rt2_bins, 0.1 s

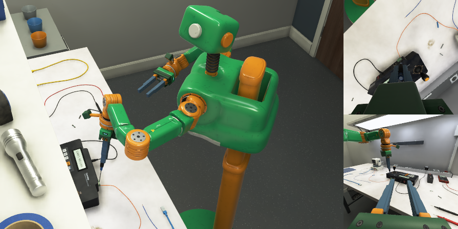R 316 -39 187, 32 94 -10, 94 -33 -9, 35. L 327 297 143, 7 23 -97, -17 96 22, 12. Camera -226 1249 1353, 23 -70 -68, -94 -35 4

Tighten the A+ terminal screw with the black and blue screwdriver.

0 128 128 128 128 128 128 144 128 129 128 130 139 88 255
